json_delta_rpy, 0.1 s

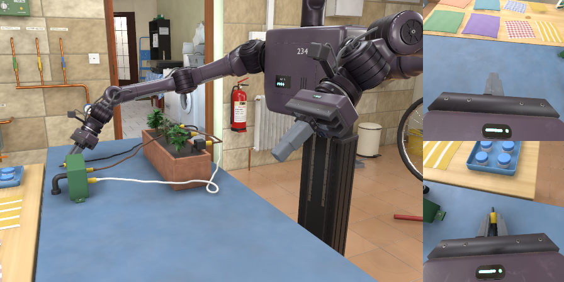R 684 -526 841, 66 4 -75, 6 -100 0, 13. L 577 324 1060, 74 -20 -64, -26 -97 0, 0. Base. Camera 990 655 1222, -61 -75 -27, -78 63 0

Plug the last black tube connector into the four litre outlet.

{"right": {"position": {"x": -0.3, "y": 0.3, "z": 13.4}, "grip": 0.00}}
